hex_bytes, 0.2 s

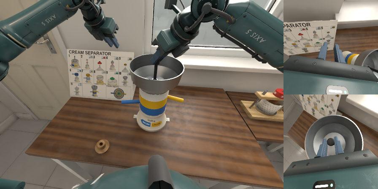R 54 180 385, -39 80 46, 76 0 65, 22. L -126 178 533, 23 82 52, 91 1 -42, 22. Base. Camera 532, 0 67 74, 100 0 0

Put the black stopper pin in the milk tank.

8187F97C2800800800FF4800800800800800800CBA800800800
